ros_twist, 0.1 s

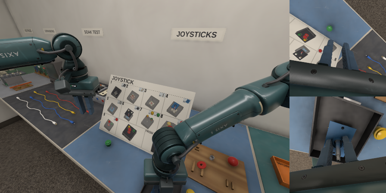R 282 -54 39, -2 0 -100, 0 -100 1, 23. L 442 203 225, 0 1 -100, 9 100 1, 21. Base. Camera 119 0 474, 86 0 -51, 0 -100 0

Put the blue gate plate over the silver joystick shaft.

right_twist: {linear: {x: 0.003, y: -0.004, z: 0.002}, angular: {x: 0.00, y: 0.00, z: 0.00}}
right_gripper: {position: 0.019}
left_twist: {linear: {x: 0.000, y: 0.000, z: 0.000}, angular: {x: 0.00, y: 0.00, z: 0.00}}
left_gripper: {position: 0.021}
cmd_vel: {linear: {x: 0.000, y: 0.000}, angular: {z: 0.00}}
